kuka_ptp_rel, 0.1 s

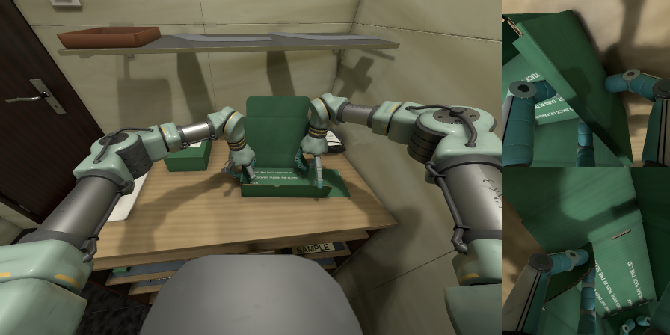R joints 99 28 -112 67 -102 98 61, 591 -222 52, -11 1 -99, -55 83 7, 70, tips 0 -5 143, 98 57 126, -7 7 138. L joints 86 16 -89 74 -115 93 119, 575 12 32, 0 -22 -98, 2 98 -22, 23, tips 0 32 134, 13 -8 133, -9 -7 134. Torso joints 257. Base. Head 0 43. Camera 110 -1 517, 73 0 -69, 0 -100 0

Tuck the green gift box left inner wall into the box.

R: GRIP(55.3)
L: PTP_REL {A1 -0.33, A2 0.48, A3 0.51, A4 0.32, A5 0.31, A6 -0.47, A7 -0.11}
L: GRIP(16.6)
L: SET_thumb({thumb_x 0.0, thumb_y -2.4, thumb_z -1.1})
L: SET_index({index_x -4.2, index_y 2.0, index_z -1.9})
L: SET_middle({middle_x -0.7, middle_y -0.3, middle_z -2.2})
